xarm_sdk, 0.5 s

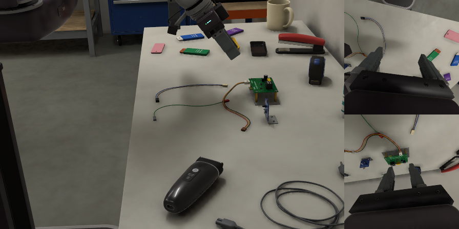R 542 -43 971, 58 0 -82, -1 100 -1, 40. L 402 95 1016, 0 0 -100, 0 100 0, 94. Camera 397 -1219 1395, -1 89 -45, 100 -1 -4
right.set_servo_cartesian([542.2, -42.6, 970.7, -179.5, 35.2, -179.4])
right.set_gripper_position(360)
left.set_servo_cartesian([402.4, 95.2, 1015.7, -180.0, -0.2, -180.0])
left.set_gripper_position(850)

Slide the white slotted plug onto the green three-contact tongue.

right.set_servo_cartesian([532.6, -42.7, 980.0, -179.3, 34.6, -179.4])
left.set_servo_cartesian([403.3, 95.1, 1015.4, -180.0, -0.1, -180.0])
